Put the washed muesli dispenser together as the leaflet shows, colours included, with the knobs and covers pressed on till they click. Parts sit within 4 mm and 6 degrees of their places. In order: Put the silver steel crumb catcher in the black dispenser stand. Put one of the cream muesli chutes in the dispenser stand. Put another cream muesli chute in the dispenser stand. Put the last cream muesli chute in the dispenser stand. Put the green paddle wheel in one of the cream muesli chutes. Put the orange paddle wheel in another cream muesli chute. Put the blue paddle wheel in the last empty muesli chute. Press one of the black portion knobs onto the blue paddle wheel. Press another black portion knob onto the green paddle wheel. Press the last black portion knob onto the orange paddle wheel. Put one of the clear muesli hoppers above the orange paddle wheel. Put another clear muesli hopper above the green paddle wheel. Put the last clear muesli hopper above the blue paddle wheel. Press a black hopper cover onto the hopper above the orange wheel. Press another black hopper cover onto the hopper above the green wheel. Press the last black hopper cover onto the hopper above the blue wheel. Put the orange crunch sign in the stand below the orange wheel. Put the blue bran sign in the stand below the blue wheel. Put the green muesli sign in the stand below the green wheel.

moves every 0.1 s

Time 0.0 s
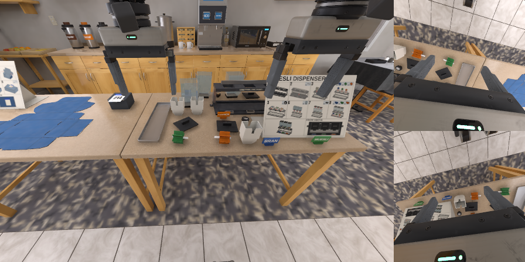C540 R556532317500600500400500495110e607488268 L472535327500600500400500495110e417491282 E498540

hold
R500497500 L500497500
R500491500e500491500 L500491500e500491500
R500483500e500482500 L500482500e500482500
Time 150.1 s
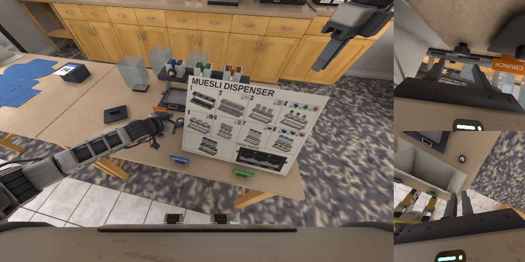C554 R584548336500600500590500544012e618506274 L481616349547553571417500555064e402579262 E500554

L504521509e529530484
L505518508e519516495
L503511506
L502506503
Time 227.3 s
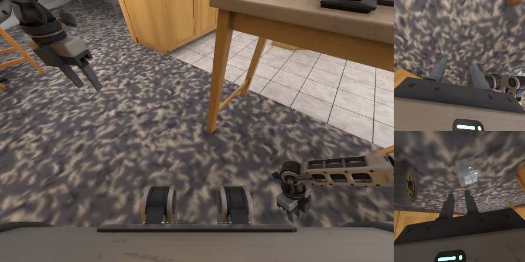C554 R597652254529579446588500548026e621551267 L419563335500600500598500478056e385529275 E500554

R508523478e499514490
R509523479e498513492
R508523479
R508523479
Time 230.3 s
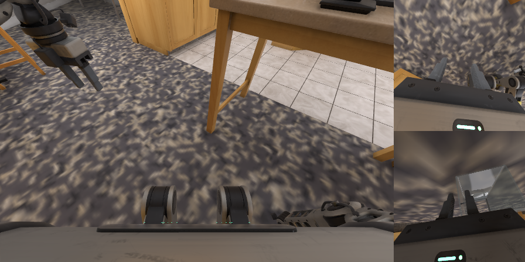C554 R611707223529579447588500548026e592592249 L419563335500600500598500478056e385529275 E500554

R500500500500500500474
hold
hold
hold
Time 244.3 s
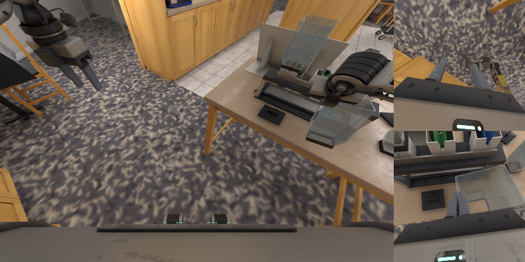C554 R617579341552574543577482439003e629531258 L419563335500600500598500478056e385529275 E500554

R514498507509510499500
R514498507509510499500
R514499506510510499500
R514499506510509499500
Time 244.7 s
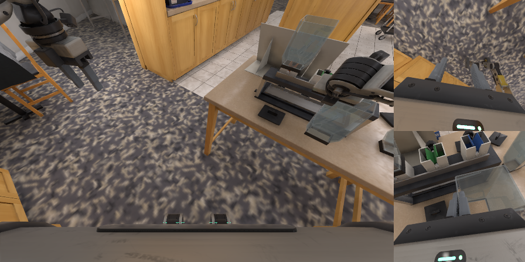C554 R623579344559567545566492426003e629532258 L419563335500600500598500478056e385529275 E500554

R514499506510509498500
R512499505508507499500
R508500503506505499500e500499501
R504499501e500497501
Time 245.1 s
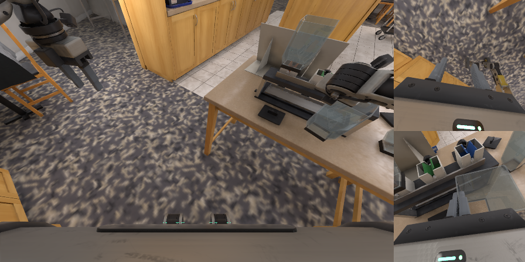C554 R627579346564561547559500419003e628532259 L419563335500600500598500478056e385529275 E500554

R501499500
hold
hold
R500506500
R501512501499500501500
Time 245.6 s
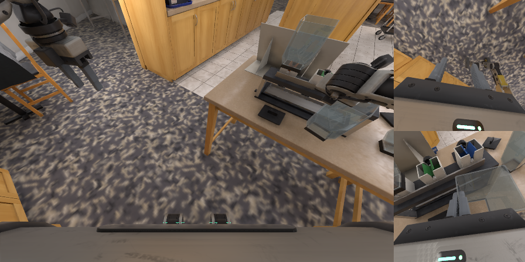C554 R628579346564561547559500419003e628532259 L419563335500600500598500478056e385529275 E500554

R501517501
R500517502499499501500
R500514501
R500509500
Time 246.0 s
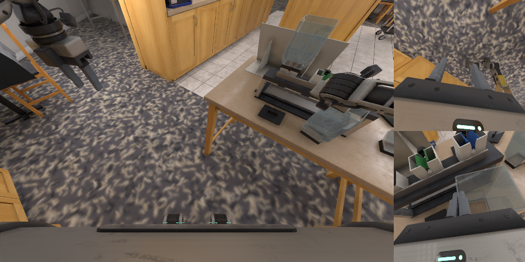C554 R628587346563562547560500420003e628534260 L419563335500600500598500478056e385529275 E500554

R500506499
R500505500
R500502500
hold
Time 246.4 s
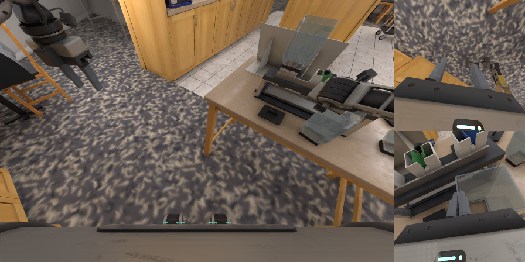C554 R628589346563562547560500420003e628534260 L419563335500600500598500478056e385529275 E500554

hold
hold
R500500500500500500522
hold
hold
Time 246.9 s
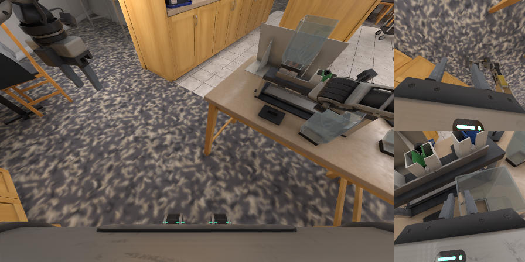C554 R628589346563562547560500420025e628534260 L419563335500600500598500478056e385529275 E500554

hold
hold
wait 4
R499500501
hold
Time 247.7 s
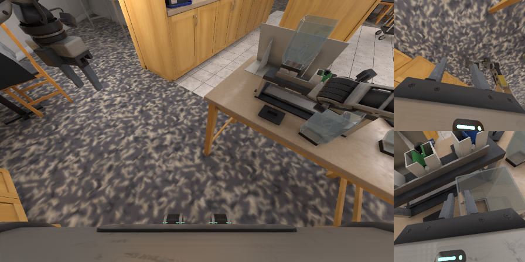C554 R628589347563562547560500420025e627534261 L419563335500600500598500478056e385529275 E500554

hold
hold
R497496497
R492491494
R485485489
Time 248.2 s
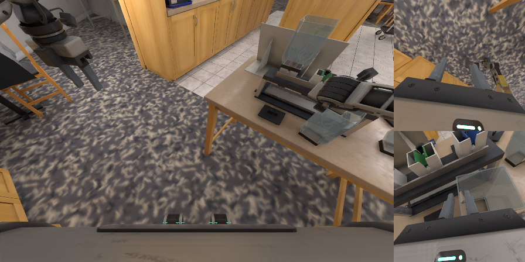C554 R626587345563562547560500420025e628534260 L419563335500600500598500478056e385529275 E500554

R480480485
R477478483499501501500
R478478485498501502500
R483482490495500506500
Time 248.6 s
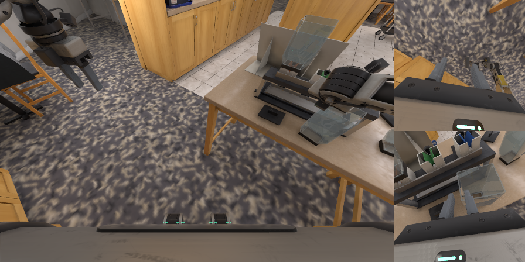C554 R617578339562564546559500420025e628532259 L419563335500600500598500478056e385529275 E500554

R488486494493500510500
R492489497490500513500
R493490499489500515500
R493490501489500516500
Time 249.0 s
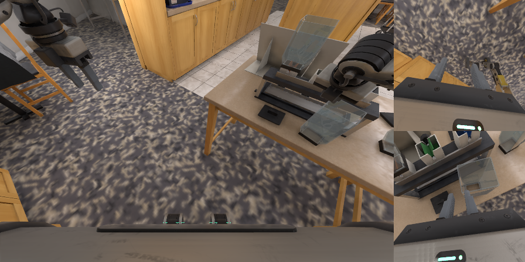C554 R613573337549579536560500420025e628530259 L419563335500600500598500478056e385529275 E500554

R494490501488500516500
R494490500488500516500
R493490500489500516500
R494490500489500516500e496492510 Le500500501
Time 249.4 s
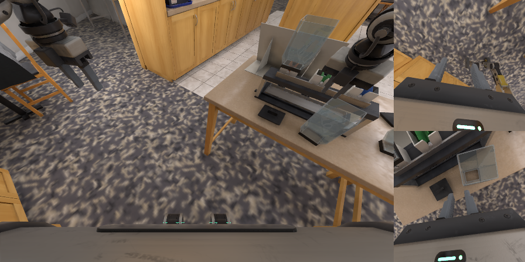C554 R610568337528594521560500420025e627528262 L419563335500600500598500478056e385529275 E500554

R494490500488500516500
R494489500489500515500
R494490500490500514500
R495492500492500511500
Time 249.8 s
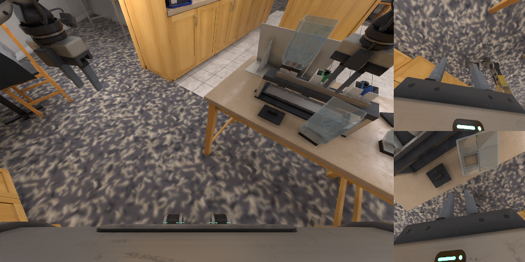C554 R607564337506600505560500420025e625525267 L419563335500600500598500478056e385529275 E500554

R497495500495500507500
R499498500
hold
R500500500
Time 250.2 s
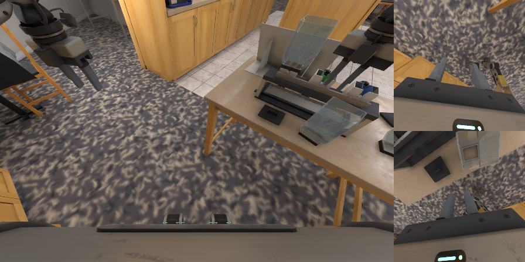C554 R606563337500600500560500420025e624525269 L419563335500600500598500478056e385529275 E500554

hold
B501500500
B506500496
R500500500 B515500490
B525500483
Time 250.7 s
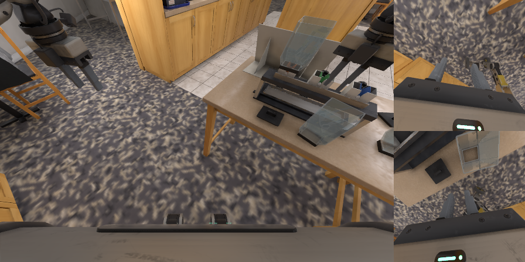C554 R607562337500600501560500420025e624525269 L419563335500600500598500479056e385529273 E500554

B535499476
R501501501 B544499470
R501501500 B552498465
L501501501 B559498460
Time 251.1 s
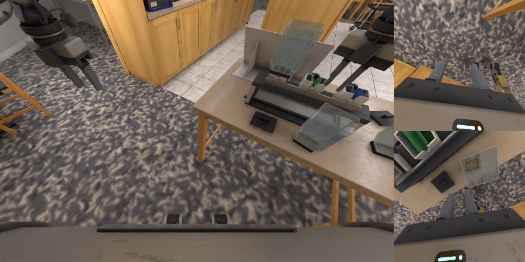C554 R607562337500600501560500420025e624525268 L420563335500600500598500478056e385529270 E500554

B564497456
B566497454
R501500500 B568497454
B568497454
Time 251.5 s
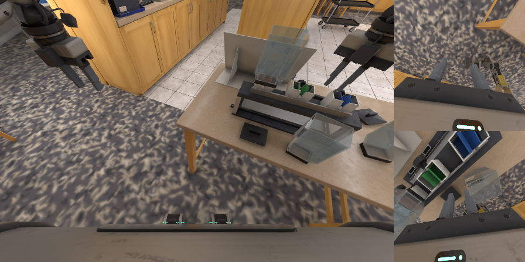C554 R607562337500600500560500420025e623525267 L420563335500600500598500478056e385529269 E500554

B566497455
B562498457
B558498460
B552498464
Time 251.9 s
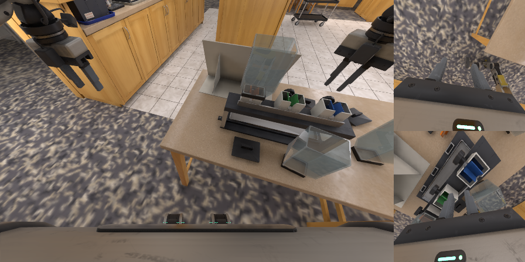C554 R607562337500600500560500420025e624525267 L420563335500600500598500478056e385529270 E500554

R500500500 B544499470
B535499476
R499499499 B525499482
R499499500 L499499499 B515500489
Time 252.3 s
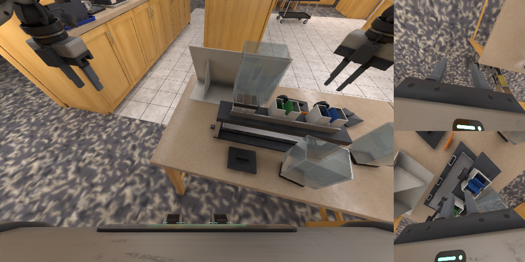C555 R607563337500600500560500420025e624525268 L420563335500600500598500478056e385529273 E500554

B505500495
R499499499 B501500490
B502500475
R502501499 B504500459
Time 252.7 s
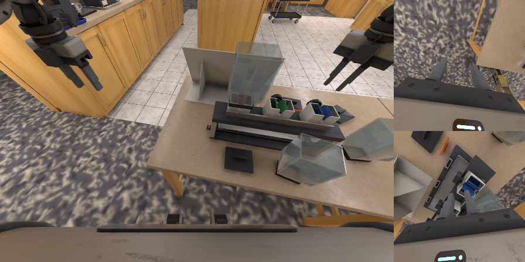C554 R607562337500600500560500420025e623525271 L419563335500600500598500479056e385529273 E500554

L502501501 B506500446
R501500499 L502500500 B507500437
B508500430
B508500428
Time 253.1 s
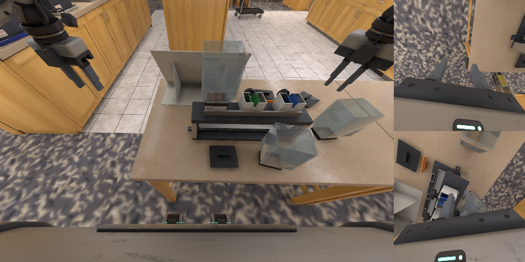C554 R607562337500600500560500420025e623525271 L420563335500600500598500478056e384529271 E500554

B508499431
B507499437
B506500446
B504500458
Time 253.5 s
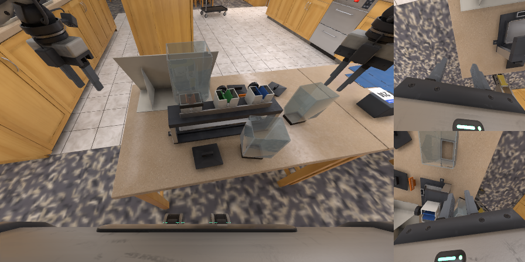C554 R607563337500600500560500420025e623525270 L420563335500600500598500478056e385529273 E500554

B503500474
R499500500 L499500499 B501500489
R499500501 L498500499
hold
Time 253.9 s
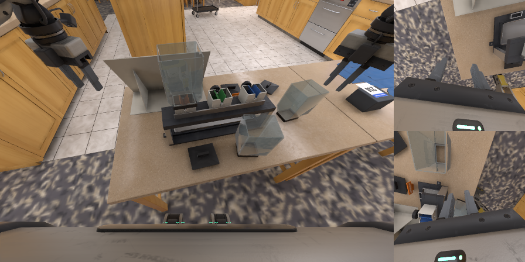C554 R607562337500600500560500420025e624525269 L419563335500600500598500479056e386529275 E500554

hold
hold
R493502497500502500504 L500500500
R485504494500506500521
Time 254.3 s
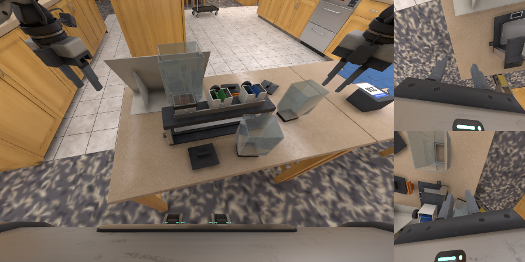C554 R605563336500600500558500418043e624525269 L419563335500600500598500478056e385529275 E500554

R473507489500510500500
R463509486500514500517
R456511483500517500500
R453512482500518501517
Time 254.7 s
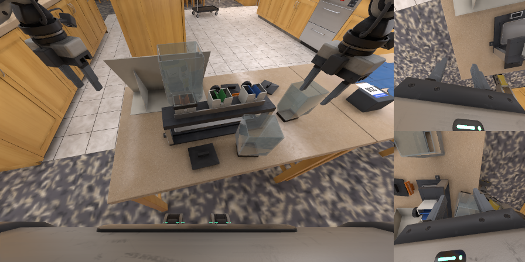C554 R588567330501600501539500408077e624527268 L419563335500600500598500478056e385529275 E500554

R453512481500518501500
R453512481499518501517
R453512481499518500500
R454513482500517500513e490501517
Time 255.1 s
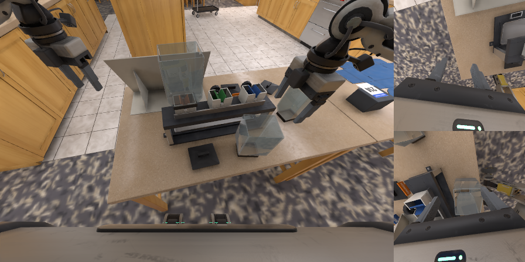C554 R568572321501600500514500401109e622529273 L419563335500600500598500478056e385529275 E500554

R460513484500516501500
R468512487500513501500
R480511492499508501500
R490508496499504500500
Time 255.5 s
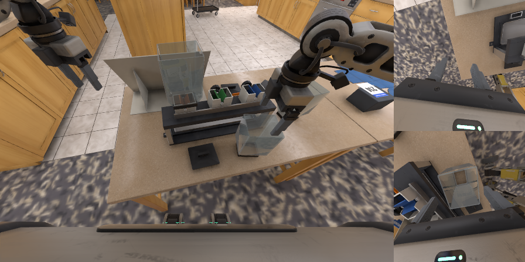C554 R557577316500600500497500400110e618529279 L419563335500600500598500478056e385529275 E500554

R496504499
hold
hold
R500507499
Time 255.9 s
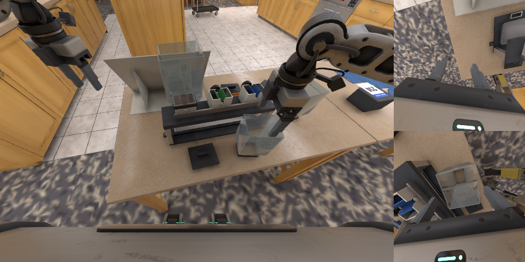C554 R556578316500600500497500400110e617530279 L419563335500600500598500478056e385529275 E500554

R500515499
R500522499
R500525499
R500524499
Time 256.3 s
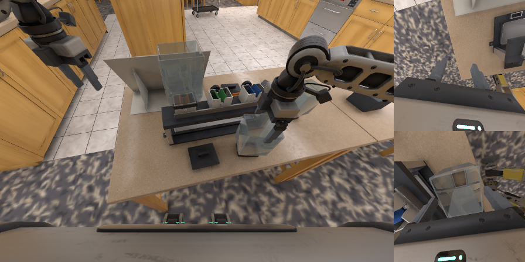C554 R556587316500600500497500400110e617533279 L419563335500600500598500478056e385529275 E500554

R500520500
R501513500
R500507500
hold
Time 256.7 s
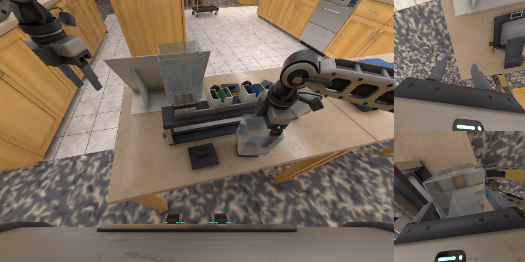C554 R556592316500600500497500400110e617536278 L419563335500600500598500478056e385529275 E500554

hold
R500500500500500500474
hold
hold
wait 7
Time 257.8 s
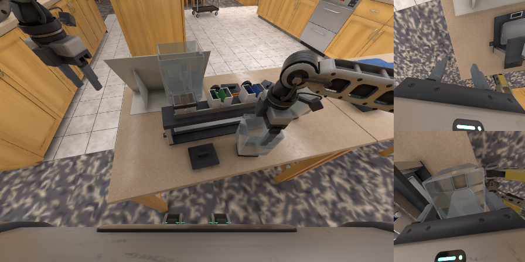C554 R556592316500600500497500400096e617536279 L419563335500600500598500478056e385529275 E500554

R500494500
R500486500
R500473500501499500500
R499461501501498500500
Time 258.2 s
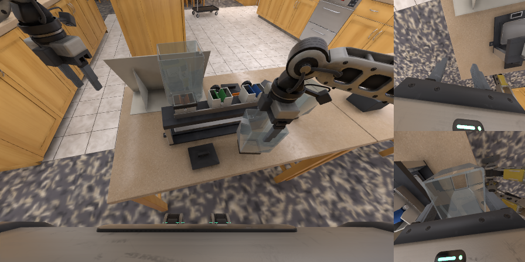C554 R556584316500600500498500400096e618534279 L419563335500600500598500478056e385529275 E500554

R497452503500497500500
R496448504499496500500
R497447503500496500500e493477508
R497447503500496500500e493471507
